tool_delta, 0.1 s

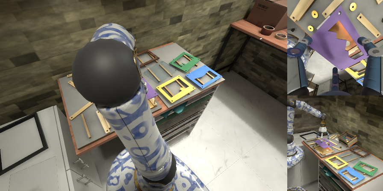R -63 509 460, 0 100 0, 63 0 78, 128, tips 0 -73 147, 62 36 147, -62 36 147. Base. Camera 664, 0 77 64, 100 0 0

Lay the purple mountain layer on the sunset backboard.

R499496500500500464497t500502499i500500500m501499499
